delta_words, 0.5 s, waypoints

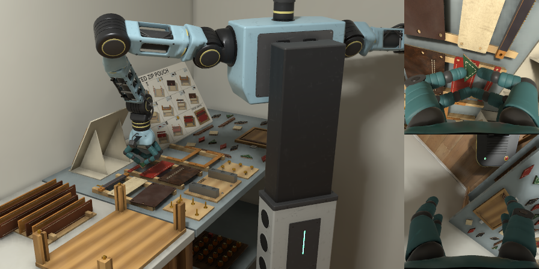R 423 544 1806, 0 100 0, -95 0 -31, 112, tips 19 -66 131, 19 66 131, -19 66 131, -19 -66 131. L -195 681 1524, 3 100 9, -96 0 29, 14, tips 19 15 109, 19 -15 108, -19 -6 107, -19 6 108. Base. Camera 739, 0 35 94, 100 0 0

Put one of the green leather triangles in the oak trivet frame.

R right 0 tipaway 0t500500500i500500500m500500500r500500500 L right 149 up 1 away 104 cw 34 close 14t500496498i500506496m500504497r500496497 B500500500
